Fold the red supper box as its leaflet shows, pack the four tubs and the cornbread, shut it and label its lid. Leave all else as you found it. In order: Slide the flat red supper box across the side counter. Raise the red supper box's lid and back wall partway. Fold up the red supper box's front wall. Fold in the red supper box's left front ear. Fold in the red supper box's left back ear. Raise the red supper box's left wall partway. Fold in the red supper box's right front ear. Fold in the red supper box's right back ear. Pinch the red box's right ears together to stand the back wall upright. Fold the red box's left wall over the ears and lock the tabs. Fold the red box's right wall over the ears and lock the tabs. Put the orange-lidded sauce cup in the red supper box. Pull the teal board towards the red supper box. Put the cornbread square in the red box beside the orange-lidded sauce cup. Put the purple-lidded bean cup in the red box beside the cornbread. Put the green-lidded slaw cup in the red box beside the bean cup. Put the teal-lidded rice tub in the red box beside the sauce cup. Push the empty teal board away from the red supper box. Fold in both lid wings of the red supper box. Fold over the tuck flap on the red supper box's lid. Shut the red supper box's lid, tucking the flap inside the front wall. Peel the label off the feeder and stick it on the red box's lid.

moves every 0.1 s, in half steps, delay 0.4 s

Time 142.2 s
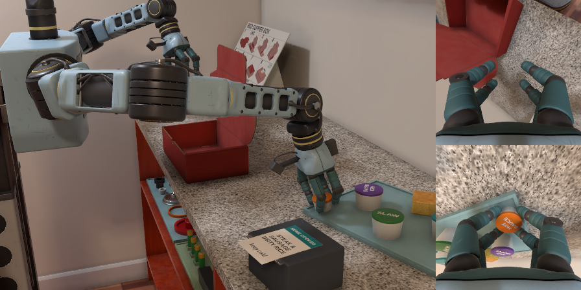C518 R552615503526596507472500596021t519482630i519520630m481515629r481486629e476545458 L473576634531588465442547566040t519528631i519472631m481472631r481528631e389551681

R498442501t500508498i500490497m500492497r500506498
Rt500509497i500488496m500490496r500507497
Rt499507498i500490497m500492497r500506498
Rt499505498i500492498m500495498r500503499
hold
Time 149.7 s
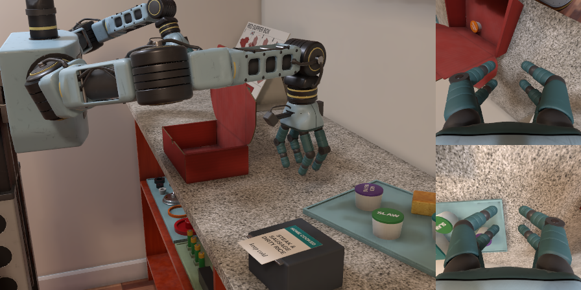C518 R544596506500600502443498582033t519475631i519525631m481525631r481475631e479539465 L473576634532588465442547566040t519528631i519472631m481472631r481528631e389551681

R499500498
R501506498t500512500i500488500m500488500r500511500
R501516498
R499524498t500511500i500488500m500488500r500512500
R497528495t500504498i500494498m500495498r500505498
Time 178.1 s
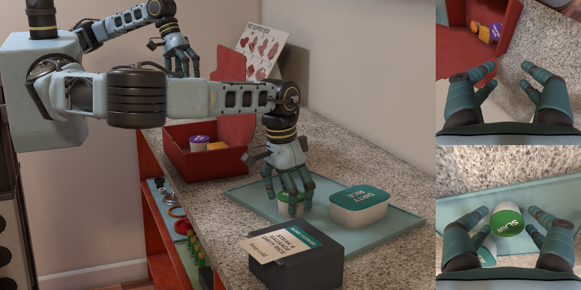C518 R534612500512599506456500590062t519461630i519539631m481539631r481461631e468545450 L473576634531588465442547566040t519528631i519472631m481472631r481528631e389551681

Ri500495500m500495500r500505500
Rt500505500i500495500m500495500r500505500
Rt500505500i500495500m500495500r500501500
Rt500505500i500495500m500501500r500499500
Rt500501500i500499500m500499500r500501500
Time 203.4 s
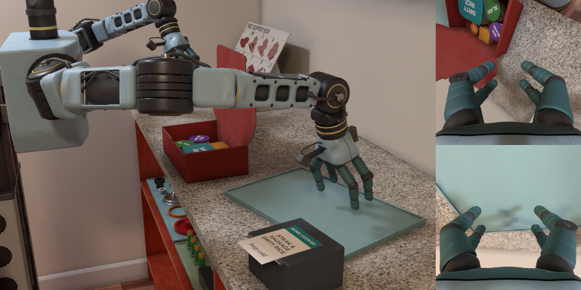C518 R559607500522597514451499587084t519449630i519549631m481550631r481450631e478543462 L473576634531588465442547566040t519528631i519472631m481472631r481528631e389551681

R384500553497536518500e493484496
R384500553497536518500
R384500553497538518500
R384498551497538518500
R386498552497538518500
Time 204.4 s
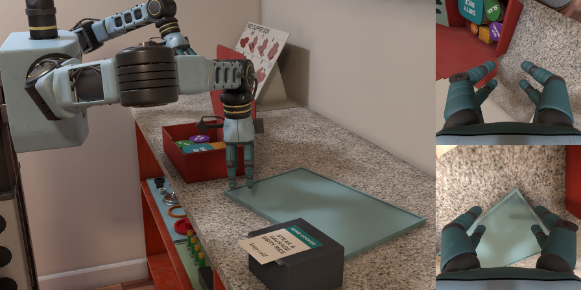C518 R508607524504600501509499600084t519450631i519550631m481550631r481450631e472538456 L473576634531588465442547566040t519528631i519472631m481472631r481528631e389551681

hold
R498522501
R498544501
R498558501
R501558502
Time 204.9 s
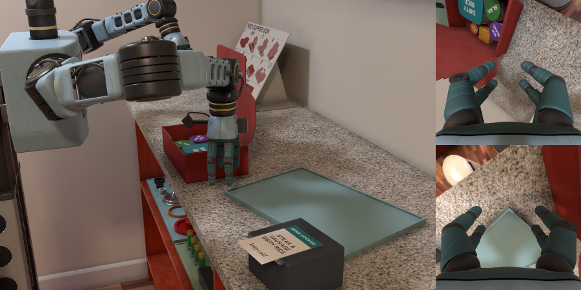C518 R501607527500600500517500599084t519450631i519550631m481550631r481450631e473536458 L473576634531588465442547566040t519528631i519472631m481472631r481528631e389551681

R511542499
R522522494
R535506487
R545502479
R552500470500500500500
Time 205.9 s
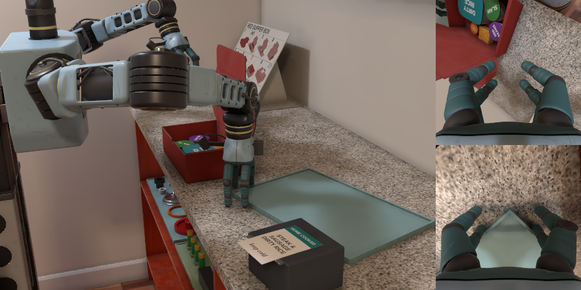C518 R511619524499600500516500599084t519450631i519550631m481551631r481450631e476541460 L473576634532588465442547566040t519528631i519472631m481472631r481528631e389551681

R558498464m500497501
R558500464r500501500
R557500466
R557500466
R557500466498498499500
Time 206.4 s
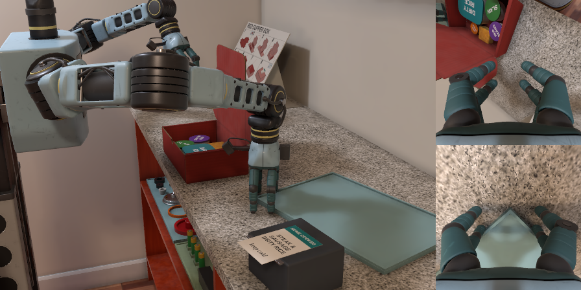C518 R524619516499600500515500599084t519450631i519550631m481551631r481449631e476541460 L473576634531588465442547566040t519528631i519472631m481472631r481528631e389551681

R557500466m500497500
R557500466
R555498467501500498500r500502501
R537500477
Re505496512
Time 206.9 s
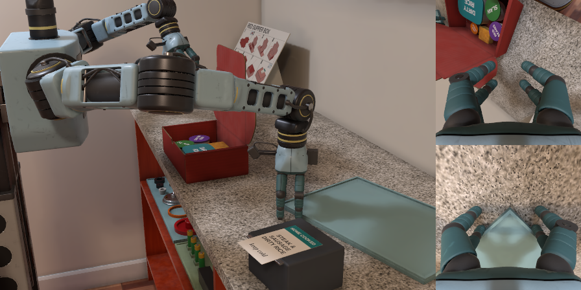C518 R537619508499600500515500599084t519450631i519550631m481551631r481449631e479543463 L473576634532588465442547566040t519528631i519472631m481472631r481528631e389551681

hold
hold
hold
R483480502t500505500i500494500m500498500r500500499
R468460504t500511500i500488500m500499500r500499500
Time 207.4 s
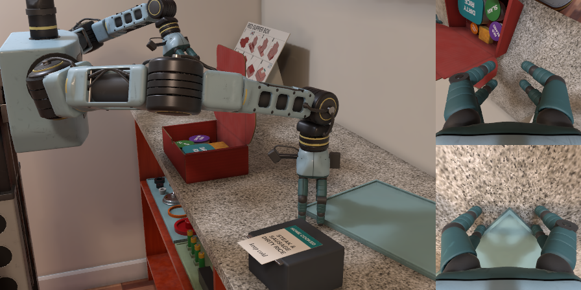C518 R546619503499600500514500599084t519450631i519550631m481550631r481450631e481545467 L473576634531588465442547566040t519528631i519472631m481472631r481528631e389551681

R464430505t500511500i500488500
R463412507502500499500t500511500i500488500m500501500r500499500
R451404522511500499500t500511500i500488500
R431406539521500499500t500501499i500497500m500496500r500503500
R413412555532500498500t500504499i500492499m500486500r500513500e453490446
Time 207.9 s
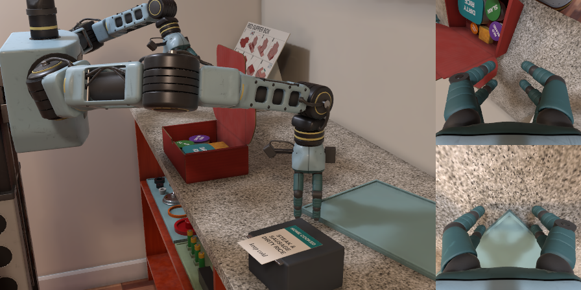C518 R543615504500600500515500599070t519457631i519543631m481549631r481449631e480542465 L473576634531588465442547566040t519528631i519472631m481472631r481528631e389551681

R400418562538498498500t500505500i500496500m500490500r500510500e445496442
R394424569540498496500t500505500m500488500r500511500
R392424570542498497500t500503500m500488500r500512500
R393426573542500497500r500512500
R399430568540500498500t500501500m500495500r500505500
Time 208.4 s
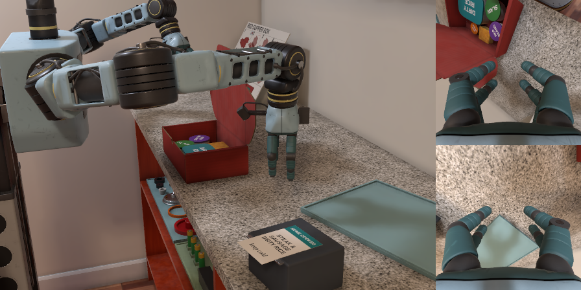C518 R529595512503599514515486598048t519467631i519531631m481542631r481455631e471538455 L473576634531588465442547566040t519528631i519472631m481472631r481528631e389551681

R430452545529498500500m500497500r500505500
R463476521t500504500i500493499m500494499r500506499
Rt500500501i500499500m500499500r500503500
R498498501t500499500i500501500
hold
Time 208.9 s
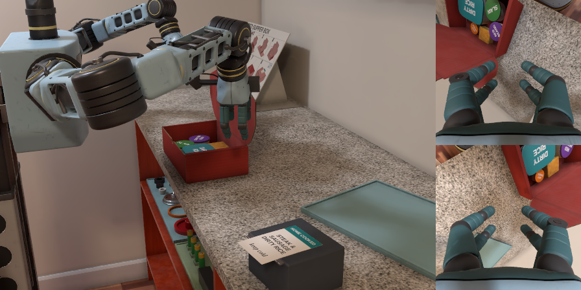C518 R507578528507590543513457589041t519471631i519529631m481530631r481468631e460541444 L473576634531588465442547566040t519528631i519472631m481472631r481528631e389551681

R496498499500500500500
R496498499
R498494499 L498496499
R498484499e501482502 L498484499e502486501
R498470499e500466500 L498468499e502470501
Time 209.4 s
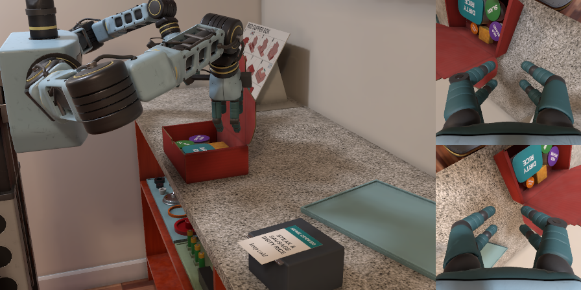C518 R505577530506588546512453587040t519472631i519528631m481528631r481472631e458542442 L473576634531588465442547566040t519528631i519472631m481472631r481528631e389551681

R498452499e500450500 L498452499e502454501
R496440499e501444502 L496440499e504446499
R498438499e503446503 L496440499e504448499
R498444499e501450502 L498444499e504450501
R498454499e502456501 L498454499e504456501
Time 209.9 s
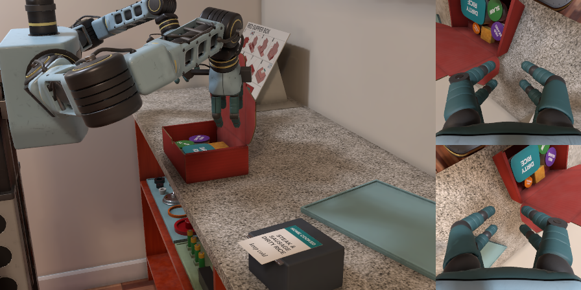C518 R504573530506588546512453587041t519471631i519528631m481528631r481472631e458539442 L473572634531588465442547566040t519528631i519472631m481472631r481528631e389549681

R498454499e502454501 L498454499e502454501
R498450499e502448501 L498450499e502450501
R498446499e502444501 L498446499e502446501
R496450499e500446500 L498448499e500446500
R498458499e500450500 L498458499e498450499
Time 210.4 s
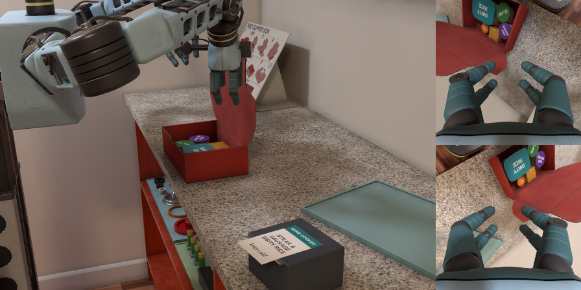C518 R504560530506588546512453588041t519471631i519528631m481528631r481472631e458528443 L473560634531588465442547566040t519528631i519472631m481472631r481528631e390538681

R498474499e500466500 L498474499e498466501
hold
hold
hold
B499501501
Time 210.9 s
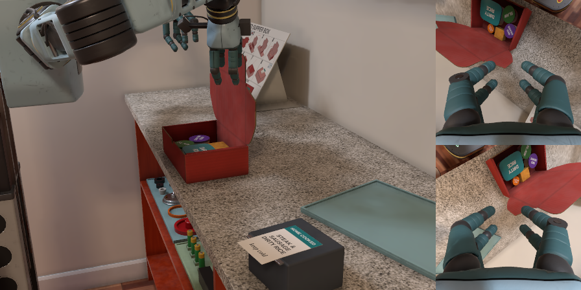C518 R504550530506588546512453587041t519471631i519528631m481528631r481472631e458516442 L473549634531588465442547566040t519528631i519472631m481472631r481528631e389526681

B491507503
B479516506
B468524509
B464527511
L486498507 B467525510
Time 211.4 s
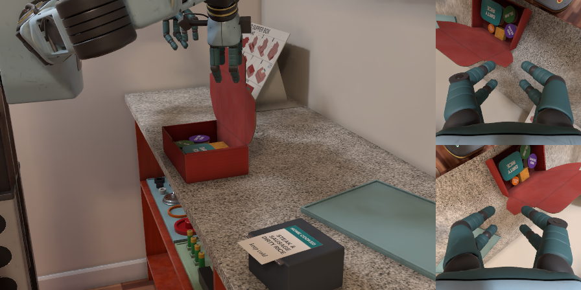C518 R504549530506588546512453587041t519471631i519528631m481528631r481472631e458514442 L473549634531588465442547566040t519528631i519472631m481472631r481528631e389524681

B477518507
B490508503
hold
hold
hold
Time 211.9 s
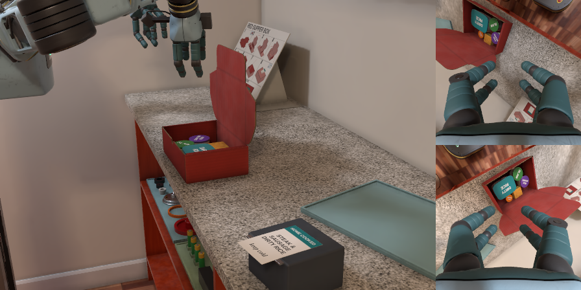C518 R483548542505588546509453588041t519471631i519528631m481528631r481472631e443514451 L448548645534588466440548564040t519528631i519472631m481472631r481528631e366524688

hold
hold
hold
hold
hold
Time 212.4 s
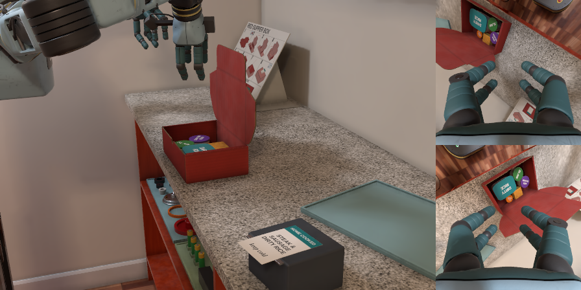C518 R485550541504588547509453588041t519471631i519528631m481528631r481472631e441514453 L450549644532588466439547564040t519528631i519472631m481472631r481528631e363524689

hold
hold
hold
R516506502503476482500i500499500m500499500r500502500 L520508489509524484500t500499500i500501500m500502500r500498500
R539516502508450465500t500505499i500493498m500492498r500508498 L545516479517550469500t500495499i500506499m500508498r500493498
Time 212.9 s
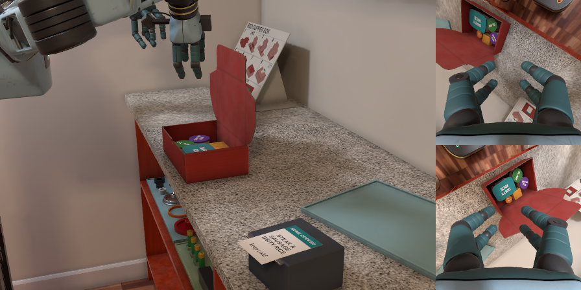C518 R484549542504588547509453588041t519471631i519528631m481528631r481472631e441514453 L449549645533588466439547564040t519528631i519472631m481472631r481528631e363524689

R553522502511432453500t500503500i500498500m500498500r500502500 L564522470522566458500t500498500i500502500m500501500r500498500
R558524501510430449500t500506499i500492498m500491498r500509498 L567524468523570454500t500496499i500507499m500507498r500493498
R556522501510430449500t500499501i500501501m500502501r500498501 L565522468523572452500t500501501i500499501m500498501r500502501
R553520502510430447500i500502501 L562522469523572452500
R553520502512428447500 L564522470523570452500m500496501r500503501
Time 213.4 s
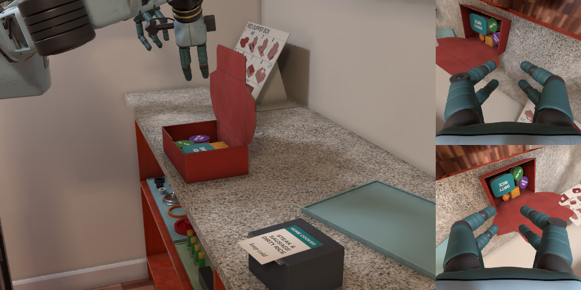C518 R488551542506586550486451586035t519474630i519525630m481525630r481475631e441515453 L454550642536586465458549576035t519526631i519474630m481476631r481525631e365525689

R555522503510428447500 L566524470523570452500
R556522501510430449500r500499500e525500521 L566524470523570452500e554520486
R557522503510430449500 L566524470523570452500
R557522503512430447500 L566522470523570452500
R551520503511434451500 L561520473523566454500
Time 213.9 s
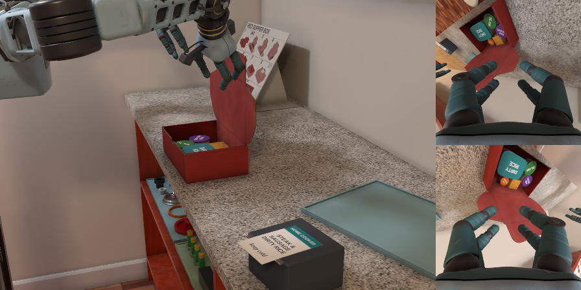C518 R501556543508579561427463557035t519474631i519525631m481525631r481475631e443517454 L469556635544579457522537590036t519526632i519474631m481475631r481525631e375530688

R535512501508456465500 L541514480517546467500
L519506491
R500500500
R494498500501500498500
hold
